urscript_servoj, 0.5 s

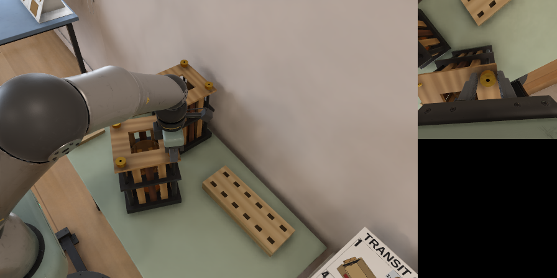R joints 43 34 55 115 -37 50 -121, 492 5 275, 0 0 -100, -45 -89 0, 36. Torso joints 592. Base. Camera 214 -436 985, 42 46 -78, 78 -62 6
servoj([0.7571, 0.5942, 0.9686, 2.0091, -0.6419, 0.8728, -2.1065])
rq_move(171)
set_torso([0.592])
set_base([0.000, 0.000, 0.0000])

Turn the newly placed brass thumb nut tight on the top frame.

servoj([0.5853, 0.4924, 0.7320, 2.0098, -0.4568, 0.8010, -1.3191])
rq_move(221)
set_base([0.000, 0.000, 0.0006])
